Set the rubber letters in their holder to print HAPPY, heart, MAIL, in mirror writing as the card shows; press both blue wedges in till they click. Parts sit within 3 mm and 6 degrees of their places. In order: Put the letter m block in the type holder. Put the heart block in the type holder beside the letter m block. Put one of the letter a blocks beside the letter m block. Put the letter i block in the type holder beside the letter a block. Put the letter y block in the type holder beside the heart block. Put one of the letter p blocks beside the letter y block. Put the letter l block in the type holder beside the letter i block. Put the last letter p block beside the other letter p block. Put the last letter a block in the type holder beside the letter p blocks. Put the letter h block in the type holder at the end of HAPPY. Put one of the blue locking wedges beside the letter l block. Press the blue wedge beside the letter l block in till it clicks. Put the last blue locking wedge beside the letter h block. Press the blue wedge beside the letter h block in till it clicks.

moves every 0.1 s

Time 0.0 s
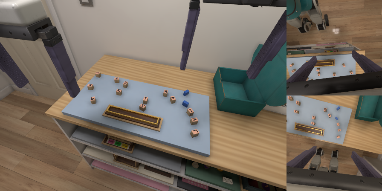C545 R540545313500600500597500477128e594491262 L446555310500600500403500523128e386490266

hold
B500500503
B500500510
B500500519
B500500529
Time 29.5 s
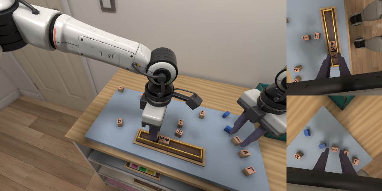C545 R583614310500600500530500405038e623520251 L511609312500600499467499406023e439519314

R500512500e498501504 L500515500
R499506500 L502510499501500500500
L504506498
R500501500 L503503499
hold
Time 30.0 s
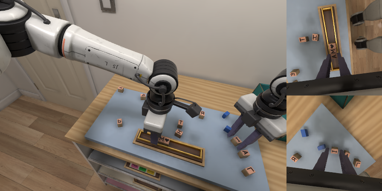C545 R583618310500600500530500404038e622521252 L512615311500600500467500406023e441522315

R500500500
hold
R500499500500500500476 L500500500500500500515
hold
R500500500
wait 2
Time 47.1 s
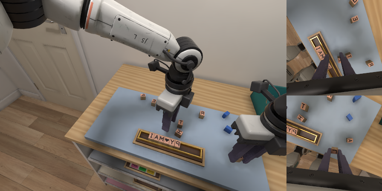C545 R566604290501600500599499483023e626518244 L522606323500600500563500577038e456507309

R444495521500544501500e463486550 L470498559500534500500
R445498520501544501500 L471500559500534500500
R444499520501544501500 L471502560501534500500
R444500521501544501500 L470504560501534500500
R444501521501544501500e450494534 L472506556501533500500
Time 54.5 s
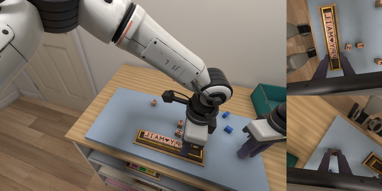C545 R586618298500600500401500488023e628523242 L535614303500600500533500595038e472506303

R500483500 L500487500
R495475500500497500500 L495483502
R488475500499491500500 L487486504
R474479502499482500500 L474490508
R458483503500470500500 L457493514
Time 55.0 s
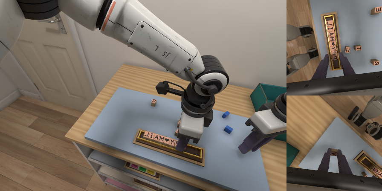C545 R580607298500600500403500474023e627519243 L529608305500600501532499595038e465501304

R447489503500462500500e477487534 L446494518
R443496503500460500500 L442493518
R443500504500460500500 L442492518
R444503503500460501500 L443491517
R452505503500466501500 L443490518
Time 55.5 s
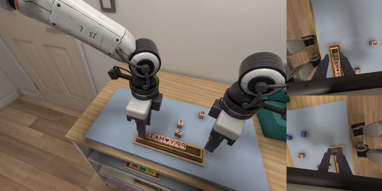C545 R550605300501600500446500416023e611516263 L499604315501600501533499595038e436496304

R468506502500477501500 L442490518
R483505501500488501500 L442490518e438515490
R493503500500495501500 L443490517e432532490
L443491518e435540486
L442491519e445535480
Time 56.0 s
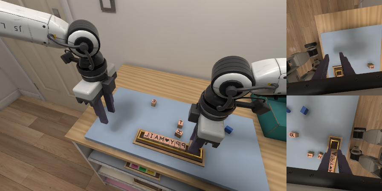C545 R541607300500600500468500405023e605517269 L468598324501600500533499594038e401507298

R501500500 L450492516e460527480
Re499496500 L466494511e476517486
L482497506
L493499503
hold
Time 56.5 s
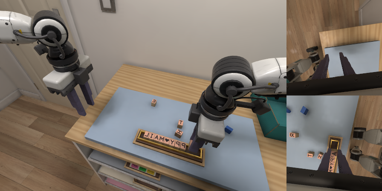C545 R541607300500600500468500405023e605516269 L452596329501600500533500595038e388515291

hold
hold
R500507501
R500514501
R500517501
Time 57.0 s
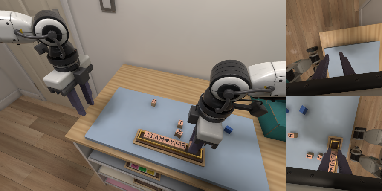C545 R541610301500600500468500405023e605518270 L452596329500600500533500595038e388515291

R500515501
R498511501
R496506501
hold
hold
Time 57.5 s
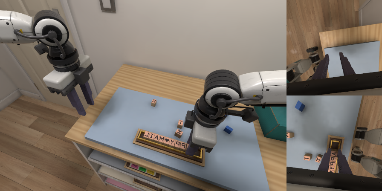C545 R540615301500600500467500405023e604521272 L452596329500600500533500595038e388515291

R499501500
hold
R499501500500500500515
hold
hold
hold
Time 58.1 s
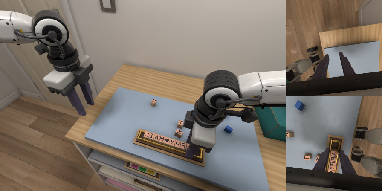C545 R539615301500600500467500405038e603521272 L452596329500600500533500595038e388515291

R500498500
R500490500
R500483501500499500500
R500485503500494500500
R499491507500486500500
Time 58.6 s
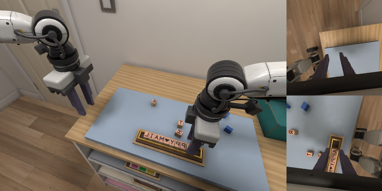C545 R539609302500600500474500403038e604519271 L452596329500600500533500595038e388515291

R497496513500473500500
R495499518499461500500
R494499521500455500500e488505509
R494500521500454500500e488505509
R494500522500454500500e488506509
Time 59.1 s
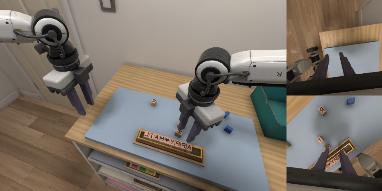C545 R537608312500600499547499412038e599521275 L452595329500600500533500595038e388515291

R495502521500456500500
R496507515501466500500
R498510509501479500500
R499508504501490500500
hold
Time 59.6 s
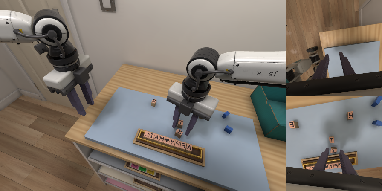C545 R535612318500600500581500441038e595525278 L452595329500600500533500595038e388515291

R500500501
hold
R500501500
R500507500
R500514501
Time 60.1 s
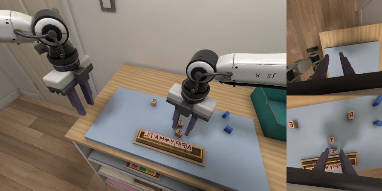C545 R535614318500600500581500441038e595526278 L452595329500600500533500595038e388515291

R499515501
R499513500
R500507500500501500500
hold
hold
R500500500500500500476
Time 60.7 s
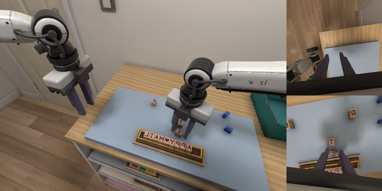C545 R535618319500600500580500440038e595529279 L452595329500600500533500595038e388515291

hold
hold
hold
hold
hold
R500498500
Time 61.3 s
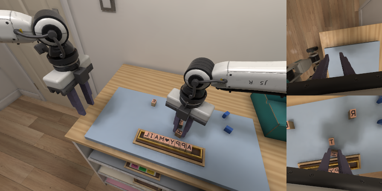C545 R535618319500600500580500440023e595529279 L452595329500600500533500595038e388515291

R500488500
R500478499
R502475496500506500500
R504477492500515500500
R508483485499528500500e511484490
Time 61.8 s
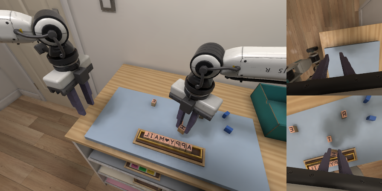C545 R536607316500600501569500428023e597523276 L452595329500600500533500595038e388515291

R511489479499539500500
R513495477500544500500
R513499475500545500500
R512501475499546500500
R511502477499544500500e514493487
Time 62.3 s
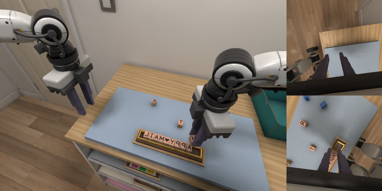C545 R543605303500600500494500400023e606518269 L452595329500600500533500595038e388515291

R509503483500533500500e510494490
R506504489500521500500e506497494
R503503495499510500500
hold
hold
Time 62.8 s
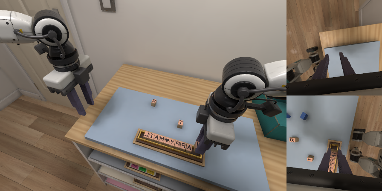C545 R545607299500600500467500406023e609516266 L452595329500600500533500595038e388515291

R500507500
R501514500
R501517500
R500516501
R497511501
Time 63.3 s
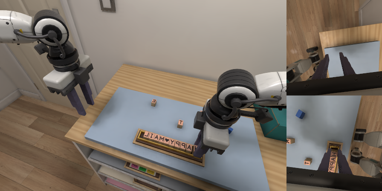C545 R545614299500600499467499405023e608520268 L452595329500600500533500595038e388515291

R496506501501500500500
R497502501
hold
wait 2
R500500500500500500515
hold
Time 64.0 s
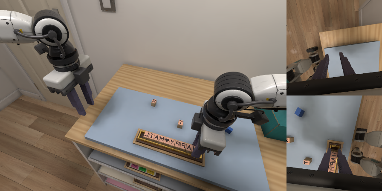C545 R544615299500600500467500405023e607520269 L452595329500600500533500595038e388515291

hold
hold
hold
hold
R500495500
R500486500
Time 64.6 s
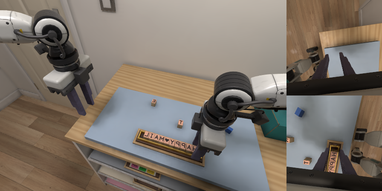C545 R544614299500600500467500405038e607520268 L452595329500600500533500595038e388515291

R503483502500497500500
R510486506500492500500
R521491512499482500500
R535495521500470500500
R544498525500463500500
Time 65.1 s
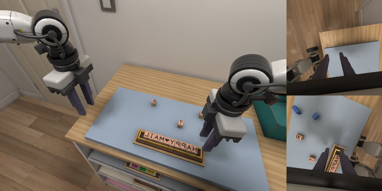C545 R553607305500600500494500400038e613519263 L452595329500600500533500595038e388515291

R547499526500460500500e514505486
R546500527500459500500
R546502527500459499500
R540507522500466499500
R527512515501477500500
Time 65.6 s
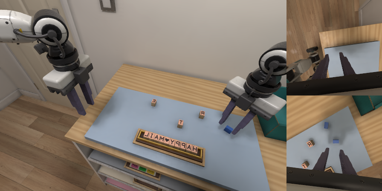C545 R578608319499600499561500421038e618524258 L452595329500600500533500595038e388515291

R514512509501487499500
R505506504501494499500
hold
hold
hold
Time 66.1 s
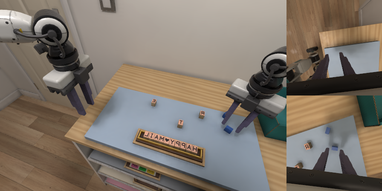C545 R581611321500600500570500429038e619526258 L452595329500600500533500595038e388515291

hold
hold
R499500500
hold
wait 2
R500508499499503500500
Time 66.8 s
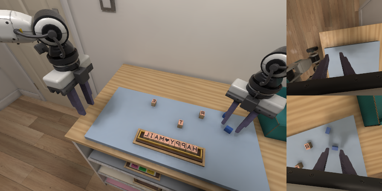C545 R581612321500600500570500428038e619526258 L452595329500600500533500595038e388515291

R500515499499505500500
R501516499500503500500
R501512500
R500506500
hold
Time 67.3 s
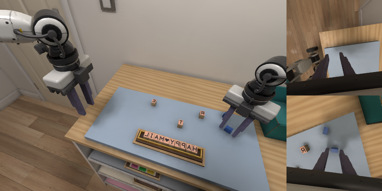C545 R581618320500600500567500426038e618529259 L452595329500600500533500595038e388515291

hold
R500500500500500500462
hold
hold
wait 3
R500498500
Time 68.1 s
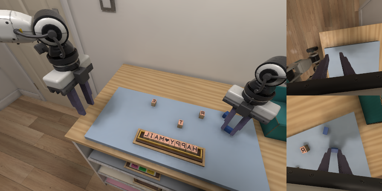C545 R581618320500600500567500426023e618529259 L452595329500600500533500595038e388515291

R500489500
R498478500
R490474499500504500500
R479477498500508500500e493485505
R460480498500515500500e484485515
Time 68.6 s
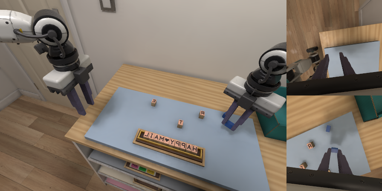C545 R577608320500600500562500422023e617524259 L452595329500600500533500595038e388515291

R442484496499521500500e475485523
R434490495499524500500
R433495495500525500500
R434498495501525501500
R434500496501525501500
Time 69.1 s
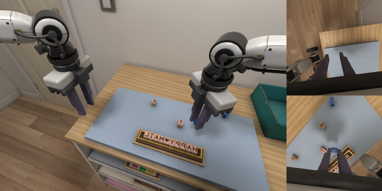C545 R543603318501600500523500403023e600518273 L452596329500600500533500595038e388515291

R433501496500525501500e452494524
R433502496500525501500
R434504495501525500500
R437506495501524501500
R453507497500518501500
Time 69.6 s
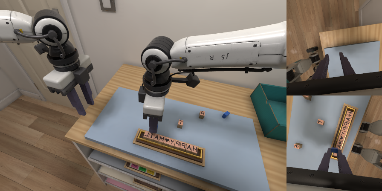C545 R507605315501600500477500403023e572517284 L452595329500600500533500595038e388515291

R471507499500511501500
R487505499501505501500
hold
hold
hold
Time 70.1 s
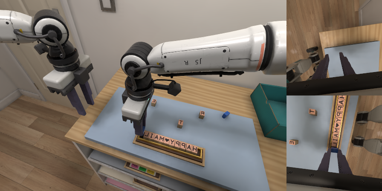C545 R499607315500600500467500405023e565518286 L452595329500600500533500595038e388515291

hold
hold
R500507501
R500513502
R500516502
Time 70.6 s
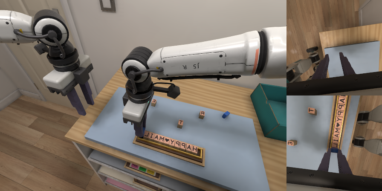C545 R499610315500600500467500405023e565520286 L452595329500600500533500595038e388515291

R500515501
R500511499
R500506500
hold
hold
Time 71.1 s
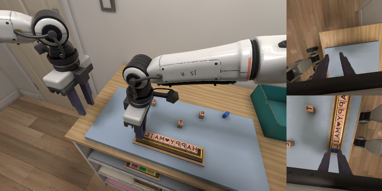C545 R499614316500600500467500405023e564523287 L452595329500600500533500595038e388515291

R500501500500501500515
hold
hold
hold
hold
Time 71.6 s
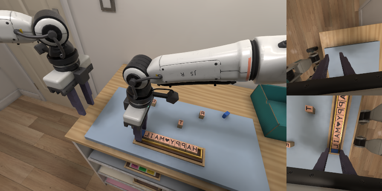C545 R499614315500600500467500406038e564523287 L452595329500600500533500595038e388515291

hold
R500498499
R500491499
R499485498
R495489490
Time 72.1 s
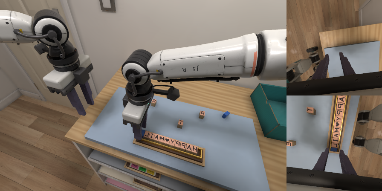C545 R498610314500600500466500406038e565521286 L452595329500600500533500595038e388515291

R492497481
R493504486
R497508495
R500510500
R500509500
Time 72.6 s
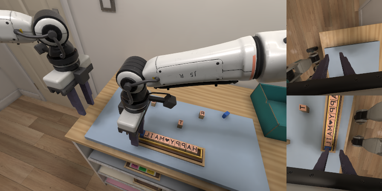C545 R496612310500600501466501406038e564520287 L452595329500600500533500595038e388515291

R501510500
R501508500
R501499500
R501490500
R500489500
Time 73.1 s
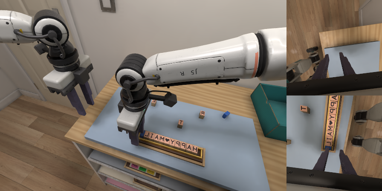C545 R496610310500600500466500406038e564520286 L452595329500600500533500595038e388515291

R500494500
hold
hold
R509497502500501500500e505496499
R521495506500504500500e515493497
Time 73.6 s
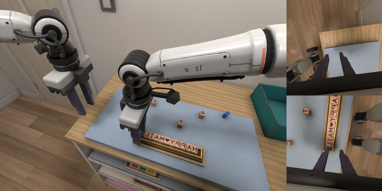C545 R499608311500600500465500406038e565518286 L452595329500600500533500595038e388515291

R539494512500508500500e530493494
R554495517500512500500e540494491
R562495520500514500500
R564496520499514500500
R563497519499513499500
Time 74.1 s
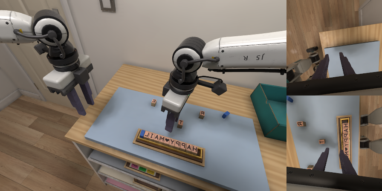C545 R529606320499600500445499417038e586516280 L452595329500600500533500595038e388515291

R563499519500513499500
R563500520500513499500
R563501520500514500500
R563502519500514500500
R563503519500514499500e518504488
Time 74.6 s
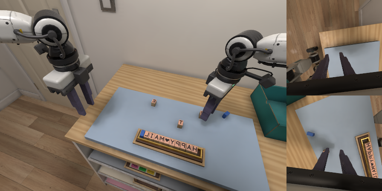C545 R564606330499600499425499434038e604519271 L452595329500600500533500595038e388515291

R563504520500513499500
R559505520501512499500
R545511514500510499500
R528514508500506499500
R512510504501503499500
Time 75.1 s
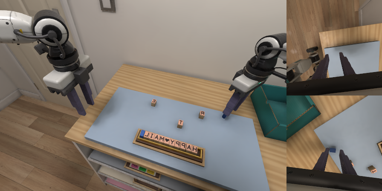C545 R588611338500600499415499448038e608524268 L452595329500600500533500595038e388515291

hold
hold
hold
R500507501500498500500
R501514502500497500500
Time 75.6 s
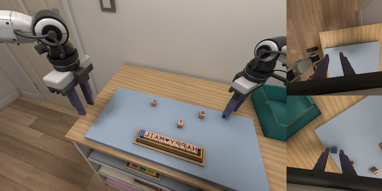C545 R588614338500600500415500447038e609525269 L452595329500600500533500595038e388515291

R501516501
R500513500500499500500
R500507500
hold
R500500500
hold
R500500500500500500462
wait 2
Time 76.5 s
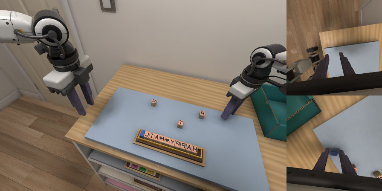C545 R588618338500600500416500446038e608528269 L452595329500600500533500595038e388515291

hold
hold
hold
R500498500
R500488500
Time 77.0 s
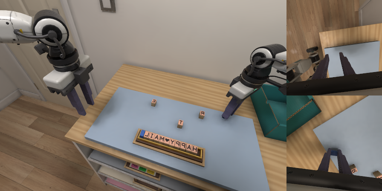C545 R588618338500600500416500446023e608528269 L452595329500600500533500595038e388515291

R499478499
R494474495500498500500
R487476487499494500500
R476481476499488500500e507482488
R466485465500484500500e509482486
